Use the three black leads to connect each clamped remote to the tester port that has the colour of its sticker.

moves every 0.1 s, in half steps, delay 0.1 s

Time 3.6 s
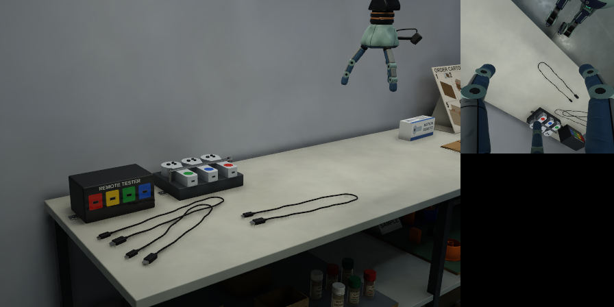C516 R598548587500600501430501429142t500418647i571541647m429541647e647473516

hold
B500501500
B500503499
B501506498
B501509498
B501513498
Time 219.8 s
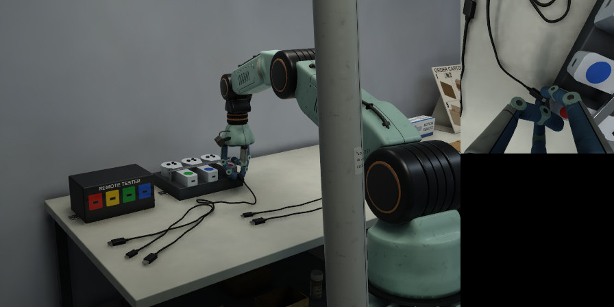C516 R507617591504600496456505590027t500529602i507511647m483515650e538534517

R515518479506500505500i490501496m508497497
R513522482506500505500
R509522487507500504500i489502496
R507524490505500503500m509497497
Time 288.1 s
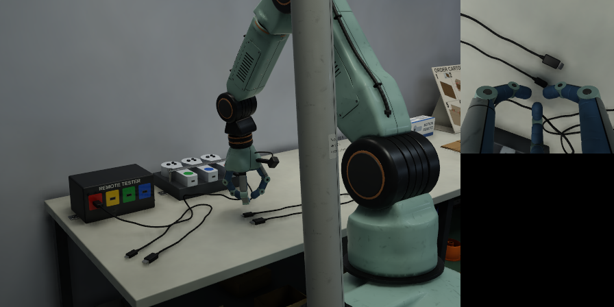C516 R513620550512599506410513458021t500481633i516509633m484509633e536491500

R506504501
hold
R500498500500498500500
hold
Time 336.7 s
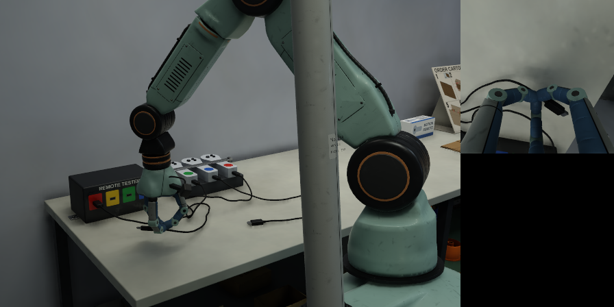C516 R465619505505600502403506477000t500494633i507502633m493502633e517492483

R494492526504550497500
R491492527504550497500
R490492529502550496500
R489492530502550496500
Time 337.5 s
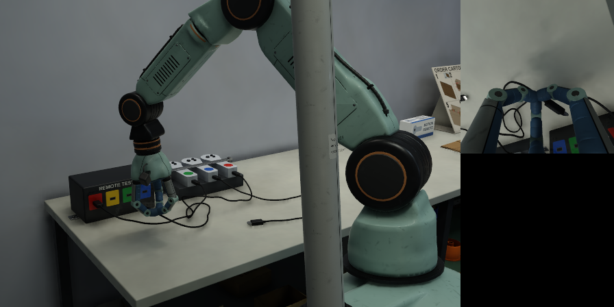C516 R459616519512599499415511552000t500494633i507502633m493502633e513498489

R458506566500538496500
R458510562500528500500
R465510547502516501500
R475508532502506501500
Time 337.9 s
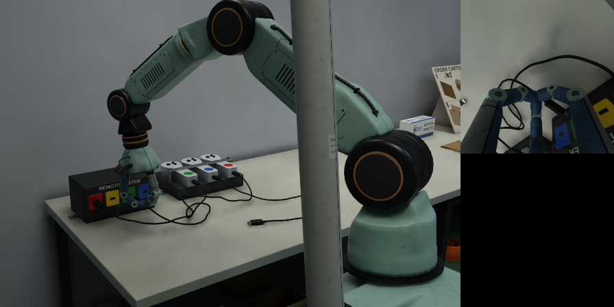C516 R451617533514599495432514572000t500494633i507502633m493502633e507510497

R487504516
R496502504
hold
R500500500
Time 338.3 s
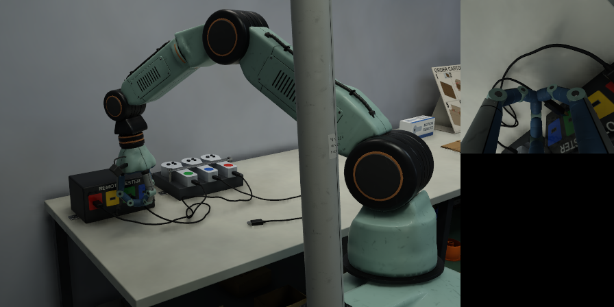C516 R448618536514599495433513574000t500494633i507502633m493502633e504515499

hold
hold
R500500500502500496500
R499500502505498491500
R498500504506496488500
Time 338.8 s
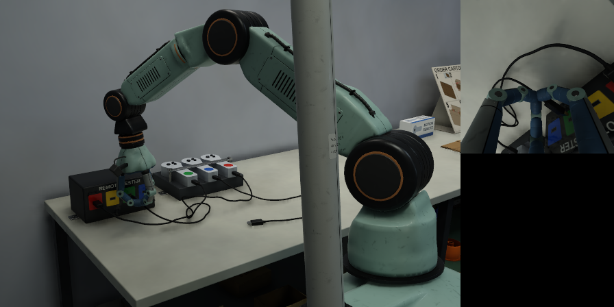C516 R448618536515599496434513574000t500494633i507502633m493502633e504515499

R496498504507496486500
R496498504509496482500
R497500505511496483500
R497500505508496488500
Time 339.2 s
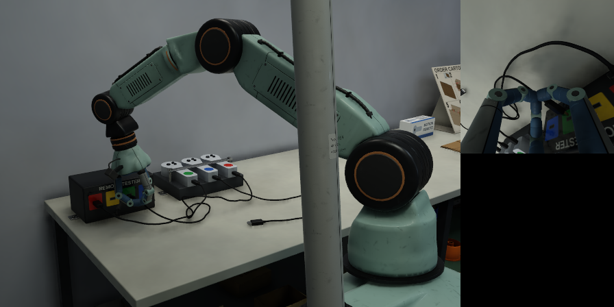C516 R448618537525597501433517572000t500494633i507502633m493502633e500520498

R497498505504498493500
R498498504502498496500
hold
hold
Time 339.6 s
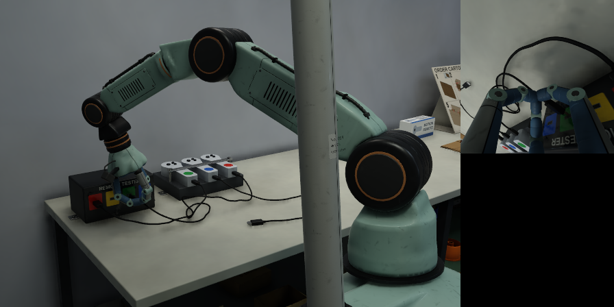C516 R447618538531595506433518572000t500494633i507502633m493502633e498523497

R502500501
R500500504
hold
R498502504
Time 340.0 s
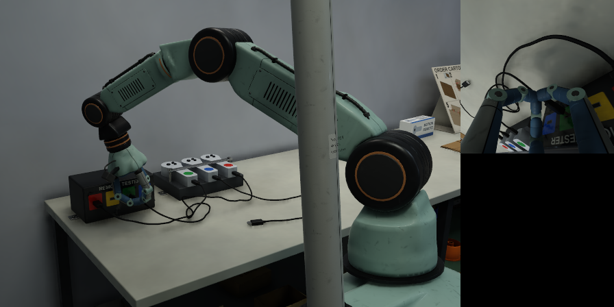C516 R447617539531595506432518571000t500494633i507502633m493502633e498523497

R498500504
R498500504
R498500504
hold
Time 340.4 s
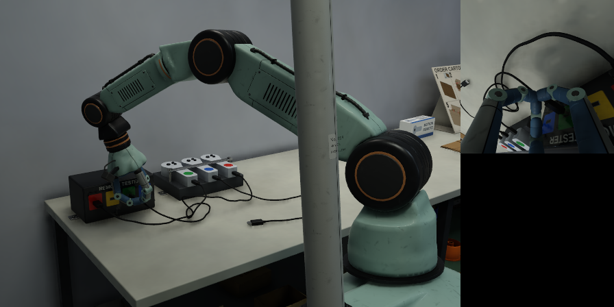C516 R447618540531595506432518571000t500494633i507502633m493502633e497524498

hold
R496500503503500499500
R496500503504502497500
R495500502504504497500
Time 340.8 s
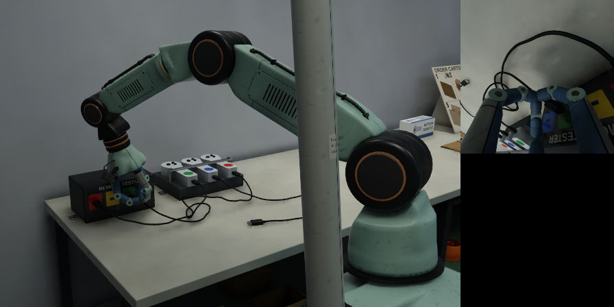C516 R447618540532595507433517572000t500494633i507502633m493502633e497524497

R494500499506508496500
R492500498506514496500
R491500500503516499500
R491500500502516501500
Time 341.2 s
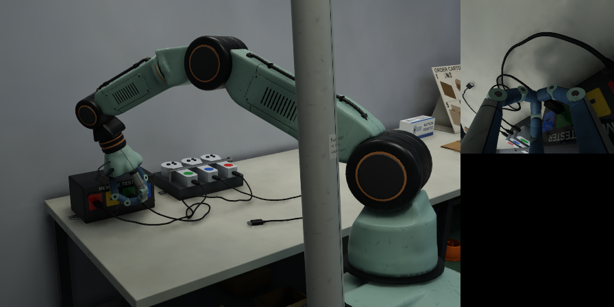C516 R445618540535594508439516577000t500494633i507502633m493502633e495527497

R491500500502516501500
R492500503502512501500
R493500505500508500500
hold
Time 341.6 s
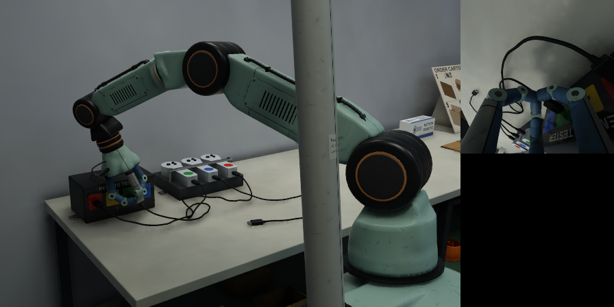C516 R444617539535594505447515583000t500494633i507502633m493501633e494529497

hold
hold
R499500506503498504500
R497500510503498508500
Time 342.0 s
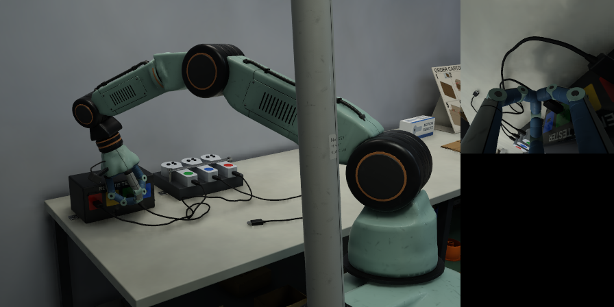C516 R444618539535594505447515584000t500494633i507502633m493501633e494530498

R499498511503498508500
R498498513503496508500
R496500512503496508500
R497500510504496509500
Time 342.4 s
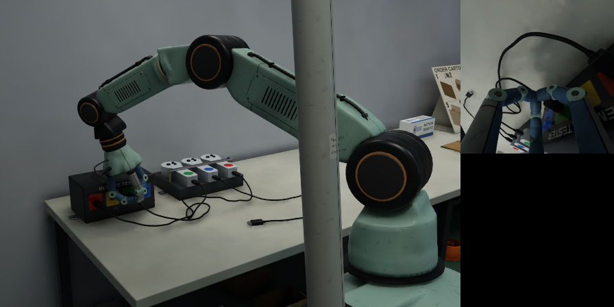C516 R444618541529595507445511582000t500494633i507501633m493501633e496526498

R498500508505498507500
R498498508504500504500
hold
hold
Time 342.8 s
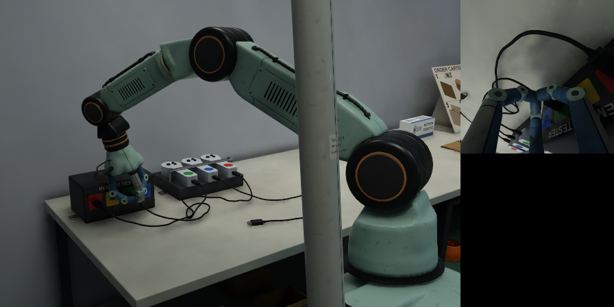C516 R444617541525596510443506582000t500494633i507501633m493501633e498522497

R500500504501500503500t500523477i470485463
R504500500497500505500t500516484i476489474m523489474
R505500498493500510500t500501495i493499491m506499491
R505498498491500513500t500489501i507507499m493507499
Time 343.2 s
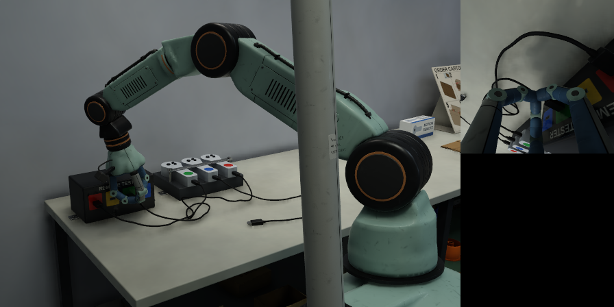C516 R444618540522597509443506582000t500494632i507501633m493501633e499521497

R505498498490500515500t500487501i509509500m490509500
R504498500489500517500t500488503i510509502
R503498499489500512500t500495500i506504501
R502496501493500510500i502500501m498501501
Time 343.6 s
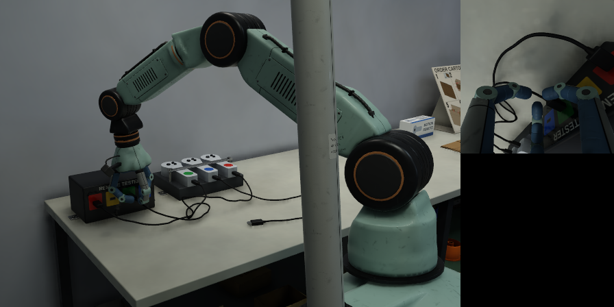C516 R445617540511599501442505581021t500481633i516510632m485509632e503516498

Rt500501499i500499500
R500500500499500502500t500501500i499499500
Rm501500500
hold
R500496500
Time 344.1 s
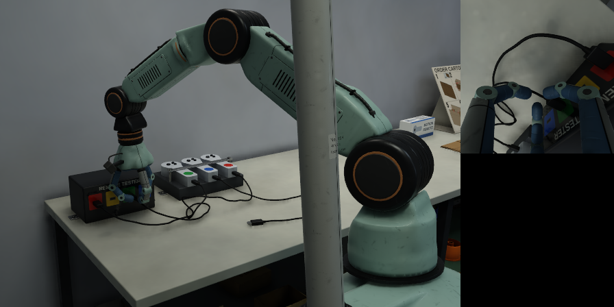C516 R445617540508600499442505581021t500482632i516509633m484510633e505514499

R502480496
R505462494
R519442489500496500500
R539432486498488499500
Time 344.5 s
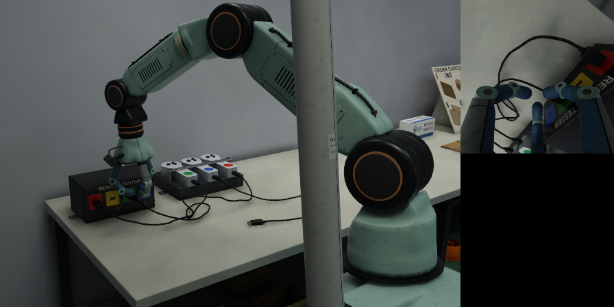C516 R446611539508600499442505581021t500482632i516509633m484510633e506512498

R567438487497476501500
R592452491499464502500
R606468495499456502500
R606482498497452501500
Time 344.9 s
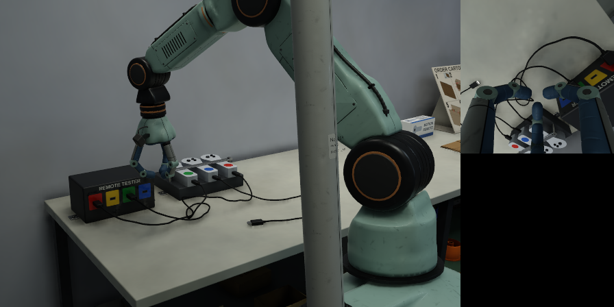C516 R462599537507600500426505567021t500482632i516509633m484510633e518497493

R597496502497450501500
R589506507497448501500
R583516508498446499500
R577522507498446499500
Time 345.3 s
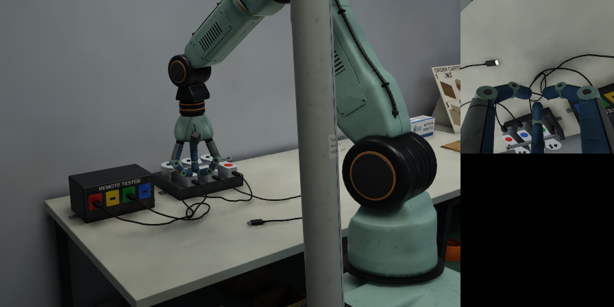C516 R483599537505600501406504534021t500482632i516509633m484510633e532487489

R579530508496446498500
R580538509498450499500
R588552508498454499500
R589560505498462499500
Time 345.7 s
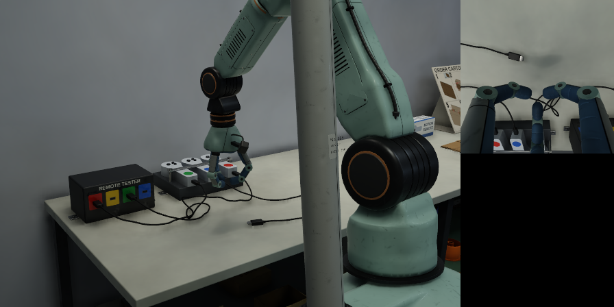C516 R501606539504600501400504495021t500482632i516509633m484510633e538484489

R584564502500470500500
R568556498501480498500
R551546497501488498500
R535532497
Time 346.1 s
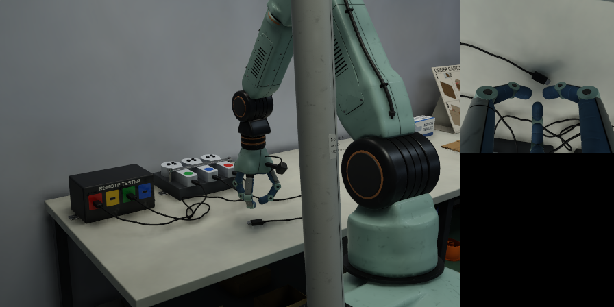C516 R518619539504600501403505475021t500482632i516509633m484510633e541486494

R518516500501498498500
hold
R500500500
hold
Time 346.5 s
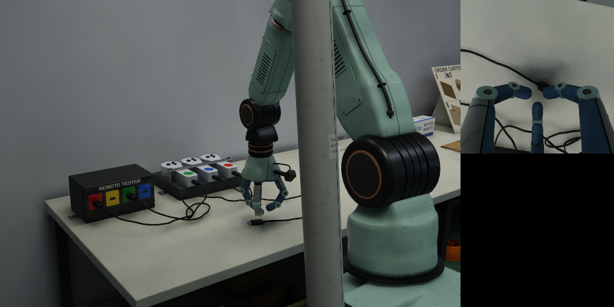C516 R521623539505600502404505473021t500482632i516509633m484510633e541487497

hold
R503502499
R505506498
R507508499
R507506499
R507506499
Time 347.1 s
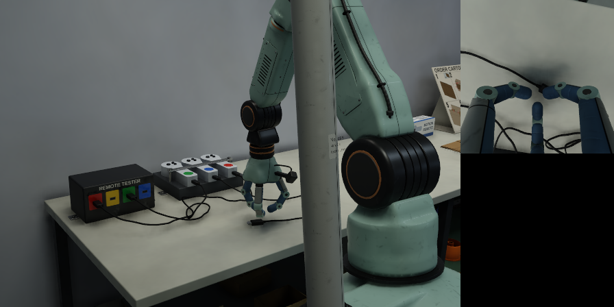C516 R522624539505600502404505473021t500482632i516509633m484510633e541487497

R505508498
R505508498
R504508500
R504510500
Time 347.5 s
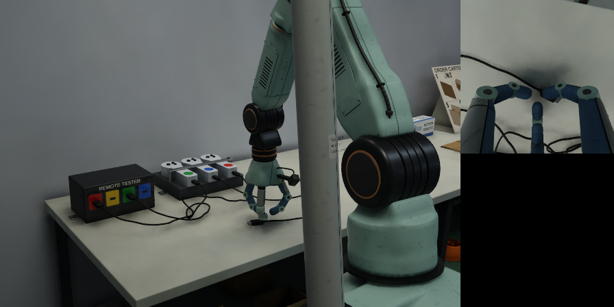C516 R523625539505600502404505473021t500482632i516509633m484510633e541488498

R503510499
R503510499
R503510499
R501508498
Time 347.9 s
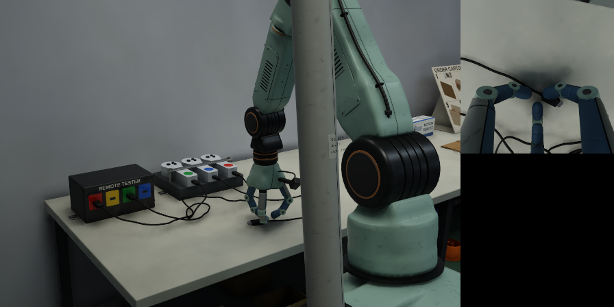C516 R524627539505600502404505473021t500482632i516509633m484510633e541489500

R500508500
R500506500
R500504500
R500504500
